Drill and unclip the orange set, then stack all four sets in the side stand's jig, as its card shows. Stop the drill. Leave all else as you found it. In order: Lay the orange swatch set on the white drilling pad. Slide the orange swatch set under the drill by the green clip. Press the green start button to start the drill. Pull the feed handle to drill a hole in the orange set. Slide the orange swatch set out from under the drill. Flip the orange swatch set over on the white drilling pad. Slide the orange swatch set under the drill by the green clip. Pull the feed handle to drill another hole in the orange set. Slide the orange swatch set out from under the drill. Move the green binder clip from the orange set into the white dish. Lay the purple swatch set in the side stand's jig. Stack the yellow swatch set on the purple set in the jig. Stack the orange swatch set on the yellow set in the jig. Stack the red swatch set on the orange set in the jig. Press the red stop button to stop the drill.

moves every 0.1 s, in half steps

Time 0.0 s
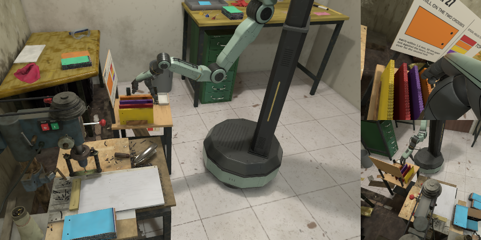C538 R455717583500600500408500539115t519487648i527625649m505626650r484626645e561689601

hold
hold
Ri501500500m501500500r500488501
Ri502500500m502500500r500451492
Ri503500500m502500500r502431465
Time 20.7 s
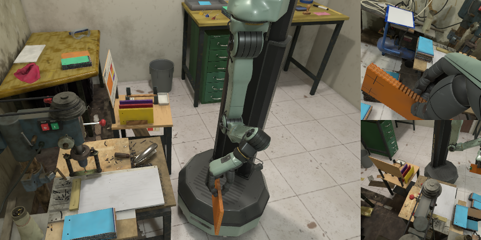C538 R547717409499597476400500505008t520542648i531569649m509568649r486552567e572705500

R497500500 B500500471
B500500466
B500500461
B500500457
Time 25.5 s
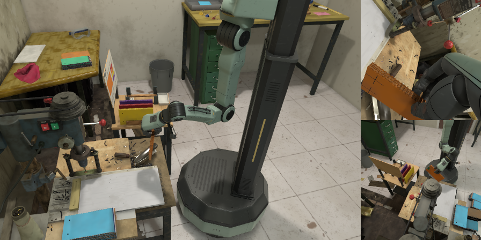C538 R475724501500586551400501498007t520542649i531568649m508568649r486552567e565705527

R523514467536438477500
R524514469534438479500
R524514469534438479500
R524516469537438479500
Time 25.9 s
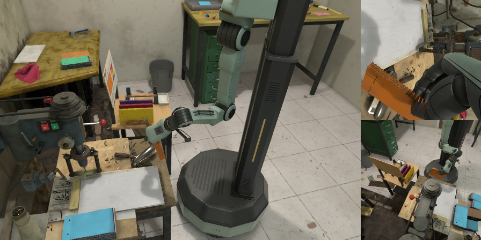C538 R479726494484570569414524456007t520542649i531568649m508568650r486552567e567705530

R525516470538438480500
R525516473538438480500
R525516473536438482500
R525518473536438482500
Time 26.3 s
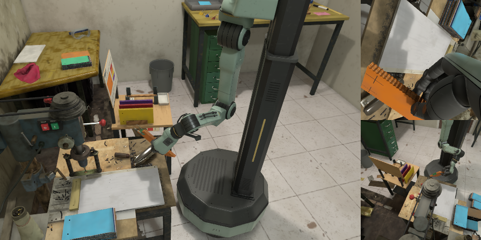C538 R484729488458553574447552433007t520542649i531568649m508568650r486552567e568704533

R524520476538438483500
R522520476536438484500
R519520475536436487500
R517522476537434489500
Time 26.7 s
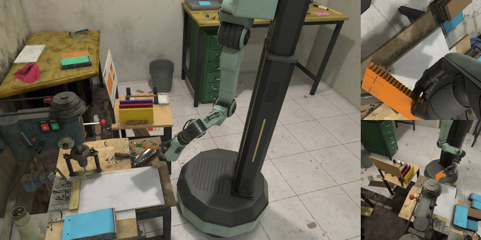C538 R487734481429540559488575435007t520542649i531568649m508568649r486552567e570704536

R516524478535434490500
R514524476535434493500
R513524477535434496500
R508524478535434496500
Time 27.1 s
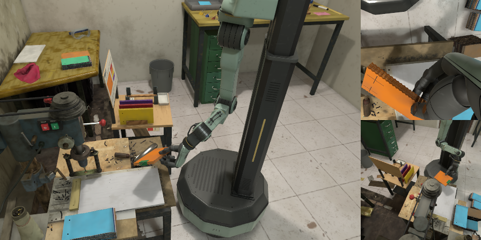C538 R489739475409532526520590461007t520542649i531568649m508568649r486552567e571703542

R508524478533432497500
R508522481532432498500
R505520483529438498500
R505518486524444499500
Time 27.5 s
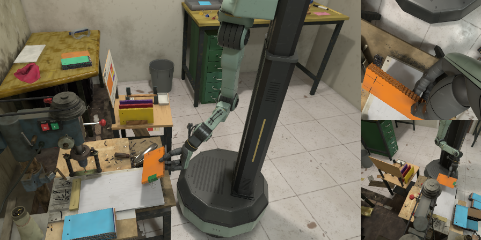C538 R490744469406533487533594497007t520542649i531568649m508568649r486552567e574702547

R503512490517458499500
R501508494510474500500
R500502497506488501500
R500500500503496500500
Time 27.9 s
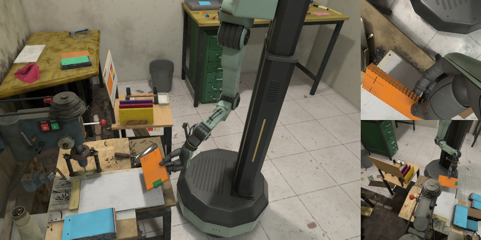C538 R490745467410534473533594510007t520542649i531568649m508568649r486552567e576701548

hold
hold
R500500500
R500510500e500510500
R500526500e500526500
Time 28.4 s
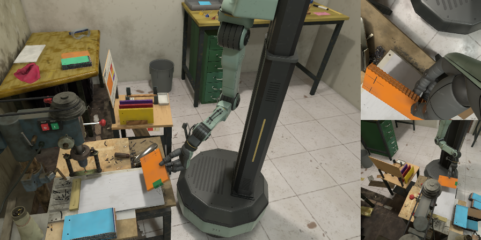C538 R490747467410534473533594510007t520542649i531568649m508568649r486552567e576702548

R500538500e500538500
R500546500e501542502
R500550500t502528489i497488495e501542502
R500544500e501540502
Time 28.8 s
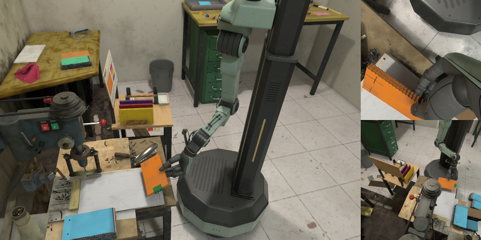C538 R490757467410534473533594510007t520542649i531568649m508568649r486552567e576711548

R500530500e500540500
R500514500e500530500
hold
hold
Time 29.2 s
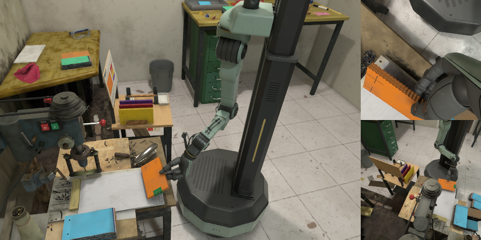C538 R490761467410534473533594510007t520542649i530569649m508568649r486552567e576717548

hold
hold
R500510500
R502518499
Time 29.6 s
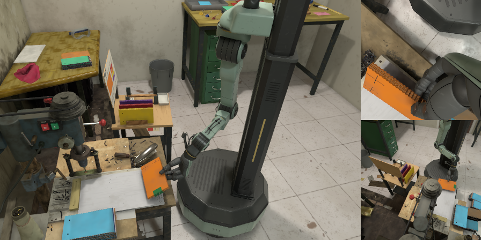C538 R490762467410534473533594510007t520542649i530569649m508568649r486552567e576717548

R500518500
R499512498498500501500
R500506500
hold
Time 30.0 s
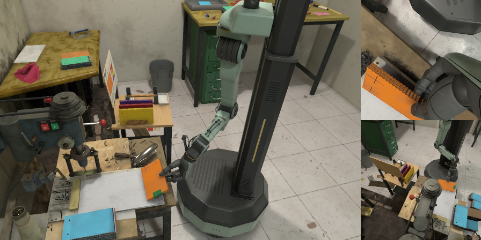C538 R490765467410534473532594509007t519542649i530568649m508568649r486552567e576717548

hold
hold
R499514498t501515495i499493497m499492496
R496526498502500499500t501500500i500499500m500499500
R494532499502500493500t500499500i500501500m500500499
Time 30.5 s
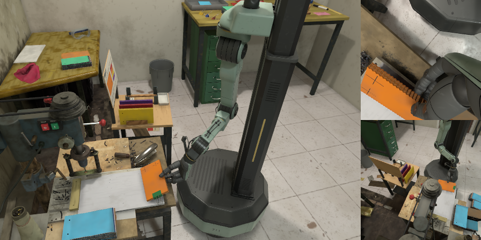C538 R490768466410534473533594510009t519541649i530569649m508569650r486552567e576717548

R494534499503500488500t500499500m500500499
R493524498505500481500i500501500
R490510497509500473500t500499500m500500499
R486504495511500469500t500496500i500504500m500504500r500500501
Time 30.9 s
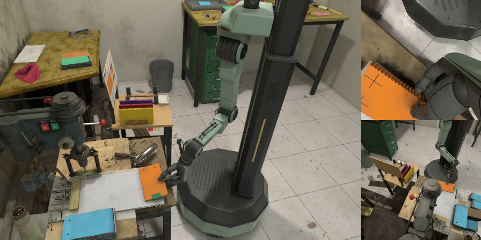C538 R489773466416548475546588513013t519539649i530571650m508571650r486552567e574718541

R485504494511500469500t500492500i500510500m500510500r500498505
R484504492509500470500t501489499i500516500m500513500r501497508
R484504492508500471500t501486499i500521501m500511500r501497508
R486506495507500477500t500488499i500523501m500510500r500499506
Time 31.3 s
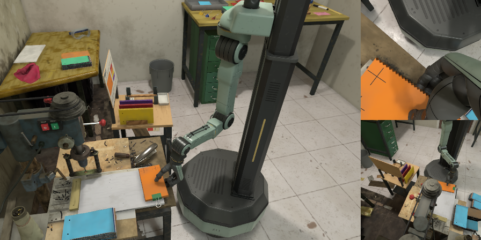C538 R486775465429567479565574519039t520527648i530585649m508584650r487549575e567720529

R494500499506500482500t500494500i500511500m500507500r500499504
R507496502504500489500i501501501r500500503
R515492503t500501501i501496501
R522484506
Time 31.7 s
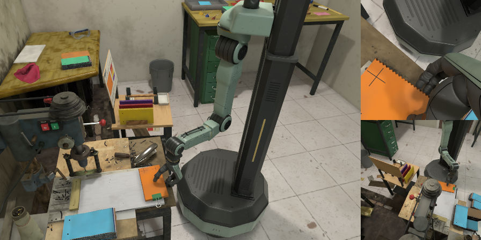C538 R488774466436574481571567521052t520521648i531593650m508591650r487548579e564720526

R522472506i500498500
R518462504498500504500
R512460503498500507500
R507464502499500508500
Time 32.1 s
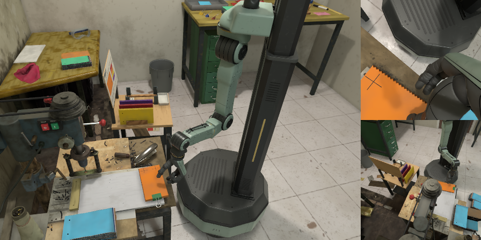C538 R492767467434572480569569520050t520522649i531591650m508591650r487549580e566720529

R503472500498500507500
R500484500498500504500
R500496500
hold
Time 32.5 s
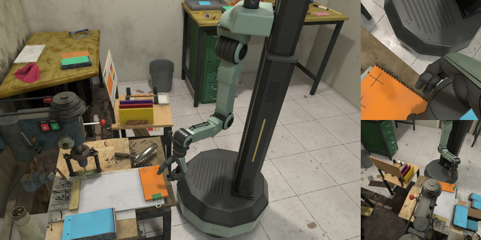C538 R492763467431570479567572520050t520522649i531591650m508591650r487549580e567720530

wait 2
Rt500496500i499505501m499495498
Rt500486501i496516502m498477485
Rt500477501i492526500m499468466
Rt500476500i492522499m501471449
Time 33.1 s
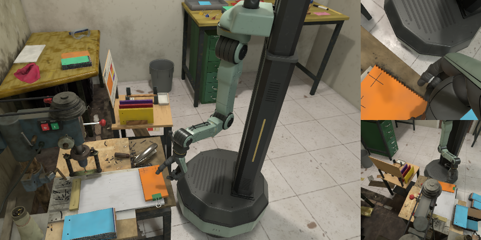C538 R492763467431569479567572520061t519508650i527608652m506566631r487549580e567720530

Rt500480498i493517497m502485463
Rt500488497
Rm500499493
Rm500501495
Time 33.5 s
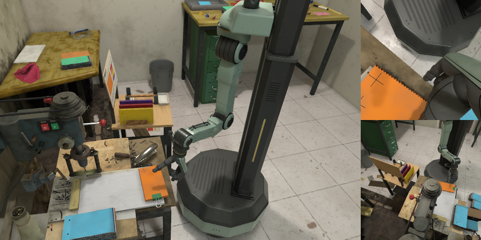C538 R492763467431570479567572520081t519488647i520624649m508552593r487549580e567720530

Rt500499500m500501496
hold
hold
hold
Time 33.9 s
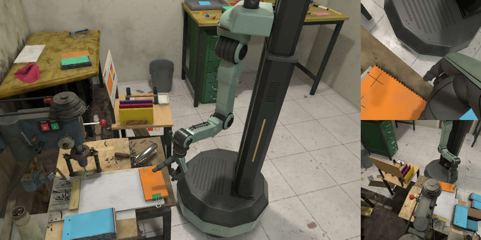C538 R492763467431569479567572520083t519487647i520624649m508553590r487549580e567720530

R501498494493516501500t500502501i500498501
R500498487484534500500t500505501i500495501
R498498478478548497500t500508501i500491501
R497496474474560495500t500509500i500490500
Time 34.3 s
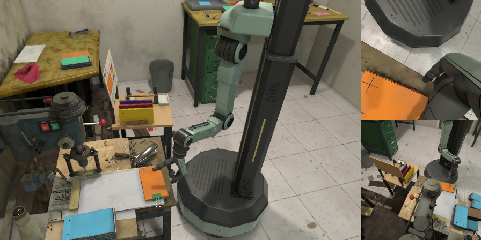C538 R492762464428568489569572496074t520492649i520617650m508553590r487549580e567720530

R498494471471566495500t500510500i500490500
R497494470468568495500t500510500i500491500
R495494468466568496500t500511500i500491500
R494496469468568495500t500511500i500490500
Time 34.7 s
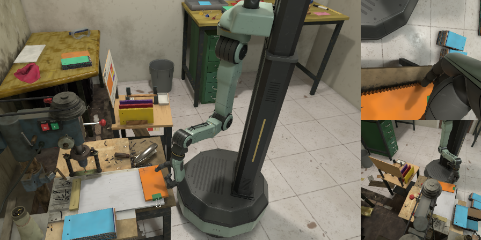C538 R491761458430570511555563446054t520505649i520604650m508553590r487549580e565720528

R495496471467568493500t500511500i500489500
R493496472467568493500t500511500i500489500
R492498473467568493500t500511500i500489500
R492498473468566495500t500510500i500490500
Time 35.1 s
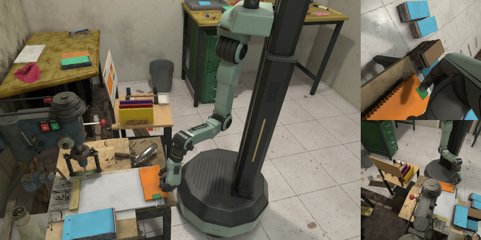C538 R489761453444578526519543412033t520519649i520590650m508553590r487549580e564720527

R492500476468564495500t500509500i500490500
R490500477468562495500t500509500i500495500
R490500477469560493500t500501500
R491502479469558493500t500507499i501490498m500500498r500500499
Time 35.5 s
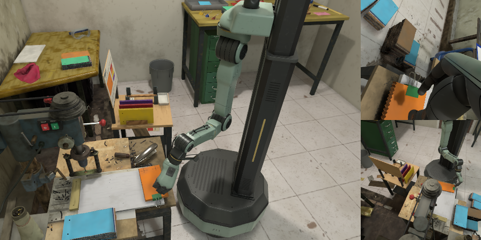C538 R488761448462587530475521406019t520529649i520582650m508553589r487549580e564720527

R491502479468558495500t500501500i500498500m500500501r500500501
R491502482469558493500m500500501r500500501
R491502482469558493500t501509498i501492498m500500499r500500499
R491504482468558495500t500501500i500501500m499500500r500500499
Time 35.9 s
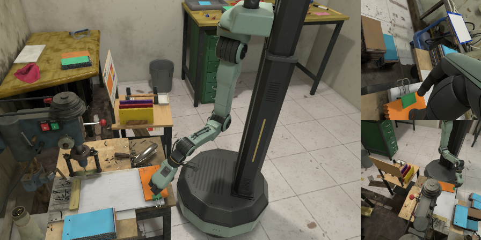C538 R486762443478595522436503424013t520533648i521577649m508552589r487549580e563720526

R491504482468558495500m500500501
R492502483468558495500t499497501m500500501r500500501
R493504485471554495500
R494504489476542496500
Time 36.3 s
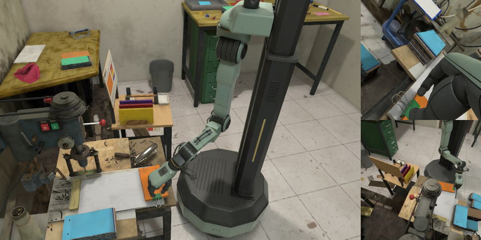C538 R485763439488599506409491459014t519533648i521580650m508552590r487549580e562720524

R497502492483528498500
R499500496492514499500
hold
hold
